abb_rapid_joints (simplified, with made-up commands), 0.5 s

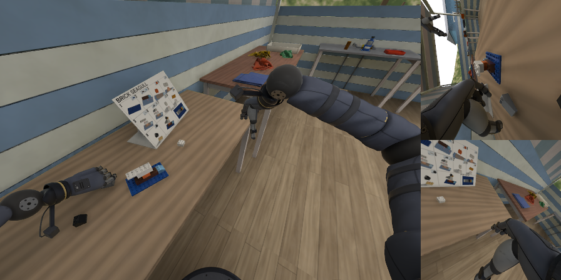R joints 86 50 -68 113 -117 90 -122, 547 -196 242, 0 0 -100, 100 0 0, 96, tips 15 -12 123, 21 106 124, 4 106 125, -13 107 122, -28 104 102. L joints 14 87 -41 112 103 -8 -92, 515 379 52, 75 19 -64, -24 97 0, 38, tips 15 -10 124, 15 -83 125, 6 -43 74, -10 -40 66, -22 -39 59. Torso joints 603. Base. Camera 133 -10 561, 74 -8 -67, -11 -99 0
T_ROB_R: MoveAbsJ [86.3,49.9,-67.9,113.5,-117.1,90.3,-121.5], v10, fine, tool0;
T_ROB_R: g_MoveTo 96.0;
T_ROB_R: Set_thumb [14.9,-12.0,123.1];
T_ROB_R: Set_index [21.1,105.6,124.2];
T_ROB_R: Set_middle [3.9,106.3,125.3];
T_ROB_R: Set_ring [-12.5,106.7,121.6];
T_ROB_R: Set_little [-28.2,104.3,102.2];
T_ROB_L: MoveAbsJ [14.1,86.9,-41.1,111.9,102.6,-8.1,-91.6], v10, fine, tool0;
T_ROB_L: g_MoveTo 37.9;
T_ROB_L: Set_thumb [15.1,-10.5,124.4];
T_ROB_L: Set_index [15.4,-83.3,125.2];
T_ROB_L: Set_middle [6.1,-43.4,74.3];
T_ROB_L: Set_ring [-10.0,-40.4,65.7];
T_ROB_L: Set_little [-21.7,-39.4,59.2];
Set_torso [603.0];
Set_base [0.0,0.0,0.0];

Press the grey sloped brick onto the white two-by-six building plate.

T_ROB_L: MoveAbsJ [14.1,86.8,-41.0,111.9,102.6,-8.1,-91.7], v10, fine, tool0;
T_ROB_L: g_MoveTo 66.7;
T_ROB_L: Set_thumb [15.1,4.1,124.9];
T_ROB_L: Set_index [20.0,-100.6,125.4];
T_ROB_L: Set_middle [4.9,-71.8,116.2];
T_ROB_L: Set_ring [-10.0,-40.4,66.0];
T_ROB_L: Set_little [-21.3,-39.4,59.2];
